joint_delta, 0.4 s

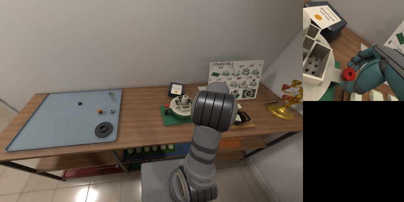R joints -5 19 -42 110 53 27 -52, 486 -216 118, 3 4 -100, 94 -35 1, 31, tips 12 16 104, 20 59 106, 5 60 105. Torso joints 488. Base. Head -6 47. Camera 19 151 660, 68 -7 -73, -10 -99 0

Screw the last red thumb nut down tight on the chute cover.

R577532538452571618287522t501491500i500513500m500512500 T501 B500500500 E499500
